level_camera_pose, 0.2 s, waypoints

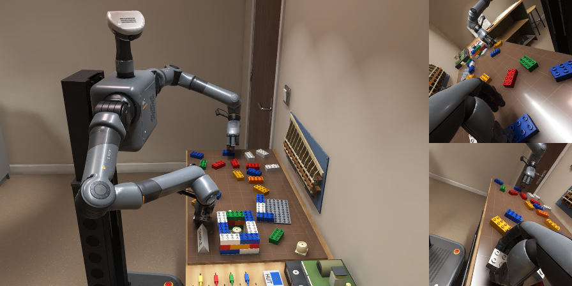R -44 794 1130, -21 98 6, 28 0 96, 28, tips 17 25 123, 26 69 125, 6 69 125, -13 41 58. L 95 759 1693, 2 100 -1, 3 1 100, 42, tips 17 -17 124, 26 -76 125, 6 -76 125, -13 -40 67. Base. Camera 825, 1 40 92, 100 -2 0
R489698532479598506528500596028t500500500i500500500m500500500r500500500 L524690673502600499503501600042t500500500i500500500m500500500r500500500 B500500500

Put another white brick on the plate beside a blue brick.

R489698532479598506528500596013t500507499i500497499m500496499 L523690678502600499503501600042i501500500
